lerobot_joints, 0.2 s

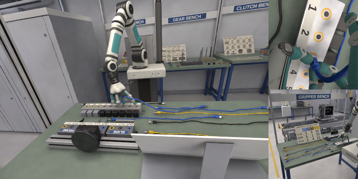R joints 22 19 128 25 33 -5, 467 -105 64, 13 19 -97, 79 -62 -1, 10, tips 0 -14 133, 89 -29 145, 8 11 132, -6 10 131, -89 -29 145. Torso joints 659. Base. Camera 1152 87 473, -90 -14 -41, -10 99 -11
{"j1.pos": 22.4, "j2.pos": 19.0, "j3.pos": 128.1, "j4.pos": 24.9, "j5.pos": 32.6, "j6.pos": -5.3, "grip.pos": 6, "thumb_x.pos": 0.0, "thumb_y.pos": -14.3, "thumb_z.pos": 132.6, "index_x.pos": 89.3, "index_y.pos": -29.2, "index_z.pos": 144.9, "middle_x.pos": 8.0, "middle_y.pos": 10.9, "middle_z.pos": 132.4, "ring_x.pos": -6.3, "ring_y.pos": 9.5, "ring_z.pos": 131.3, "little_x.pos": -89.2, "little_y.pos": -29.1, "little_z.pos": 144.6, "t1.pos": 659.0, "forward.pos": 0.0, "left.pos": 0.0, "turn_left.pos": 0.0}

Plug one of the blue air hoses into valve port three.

{"j1.pos": 22.4, "j2.pos": 19.9, "j3.pos": 128.2, "j4.pos": 25.3, "j5.pos": 31.7, "j6.pos": -5.8, "grip.pos": 0, "thumb_x.pos": 0.0, "thumb_y.pos": 5.0, "thumb_z.pos": 115.0, "index_x.pos": 89.7, "index_y.pos": -29.4, "index_z.pos": 144.9, "middle_x.pos": -4.1, "middle_y.pos": -5.2, "middle_z.pos": 116.4, "ring_x.pos": 3.6, "ring_y.pos": -4.5, "ring_z.pos": 117.2, "little_x.pos": -88.7, "little_y.pos": -29.1, "little_z.pos": 144.6, "t1.pos": 658.7, "forward.pos": 0.0, "left.pos": -0.1, "turn_left.pos": 0.0}
